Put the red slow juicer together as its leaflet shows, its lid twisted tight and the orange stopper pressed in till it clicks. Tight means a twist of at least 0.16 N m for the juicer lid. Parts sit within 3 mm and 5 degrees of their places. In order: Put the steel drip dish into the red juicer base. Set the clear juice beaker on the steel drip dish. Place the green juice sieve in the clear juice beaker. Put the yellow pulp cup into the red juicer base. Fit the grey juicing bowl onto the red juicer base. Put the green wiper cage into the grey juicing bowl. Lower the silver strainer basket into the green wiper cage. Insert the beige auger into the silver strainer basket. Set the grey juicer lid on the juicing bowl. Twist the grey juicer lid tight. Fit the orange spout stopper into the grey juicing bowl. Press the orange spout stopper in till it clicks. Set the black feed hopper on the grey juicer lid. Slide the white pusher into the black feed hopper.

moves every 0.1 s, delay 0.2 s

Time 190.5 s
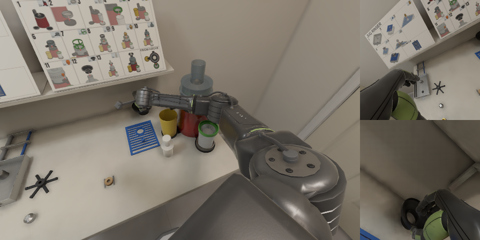C546 R448627401488596526461472588031t515523624i521570625m504570625r488571622l472573609e538580344 L403544274500600500564500424096t515512623i521394624m504394625r487393622l472396602e385522192 E460546

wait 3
R501499500
R502499501
hold
hold
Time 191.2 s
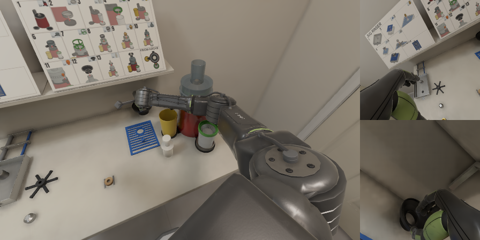C546 R448628402489596526462472588031t515523624i521570625m504570625r488571622l472573609e537580344 L403544274500600500564500424096t515512623i521394624m504394625r487393622l472396602e385522192 E460546

hold
R500506499
R500514500
R501518500
R501518499
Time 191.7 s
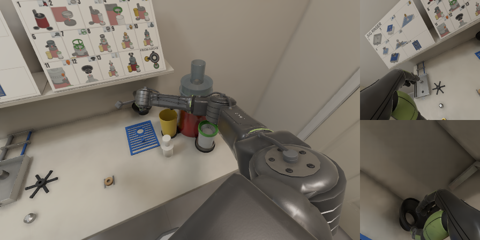C546 R448629402489596526462472588031t515523624i521570625m504570625r488571622l472573609e537581344 L403544274500600500564500424096t515512623i521394624m504394625r487393622l472396602e385522192 E460546

R500514498
R500510499
R501505499
hold
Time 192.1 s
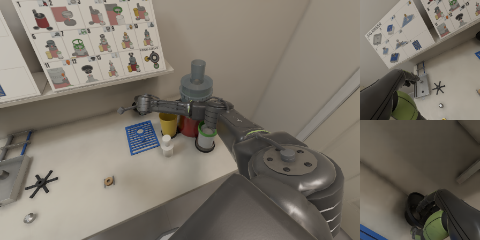C546 R448637402489596526462472588031t515523624i521570625m504570625r488571622l472573609e536584343 L403544274500600500564500424096t515512623i521394624m504394625r487393622l472396602e385522192 E460546

hold
hold
Rt500504500i500495500m500495500r500495500l500495500
hold
Rt500504500i500495500m500495500r500494500l500495500
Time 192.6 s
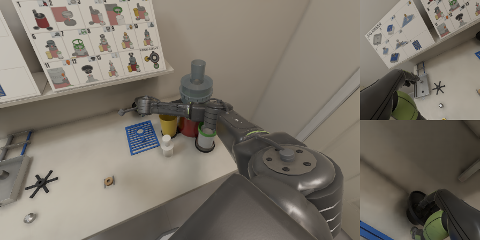C546 R448638402489596526462472588031t515523624i521570625m504570625r488570622l472573609e535585342 L403544274500600500564500424096t515512623i521394624m504394625r487393622l472396602e385522192 E460546

Rt500504500i500495500m500495500r500494500l500495500
Rt500504500i500495500m500495500r500495500l500495500
Rt500504500i500495500m500495500r500494500l500494500
Rt500504500i500495500m500495500r500494500l501494500
